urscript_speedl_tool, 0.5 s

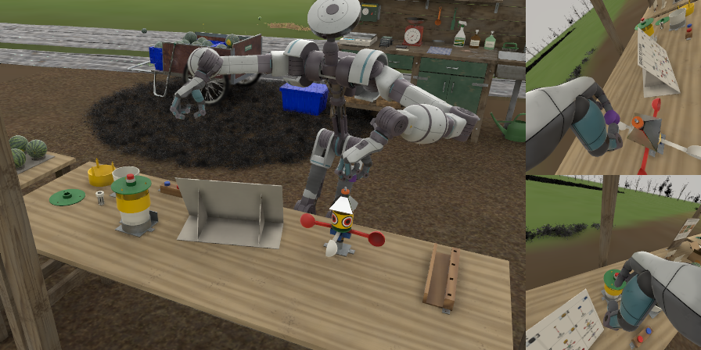R -286 631 1754, 12 93 -35, -95 0 -32, 20, tips 24 30 133, 25 87 135, 8 54 93. L 332 756 1469, 0 100 1, 94 0 35, 13, tips 24 -35 133, 26 -80 135, 9 -56 78. Base. Camera 1085, 1 45 89, 100 -1 0

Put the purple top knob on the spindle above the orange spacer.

speedl(in_tool([0.000, 0.000, 0.000, 0.00, 0.00, 0.00]), a=5) # right
rq_move(211) # right
set_thumb([0.000, 0.000, 0.000]) # right
set_index([0.000, 0.000, 0.000]) # right
set_middle([0.000, 0.000, 0.000]) # right
speedl(in_tool([-0.002, 0.001, 0.055, 0.00, 0.00, 0.00]), a=5) # left
rq_move(255) # left
set_thumb([0.000, 0.000, 0.000]) # left
set_index([0.000, 0.000, 0.000]) # left
set_middle([0.000, 0.000, 0.000]) # left
set_base([0.000, 0.000, 0.000])
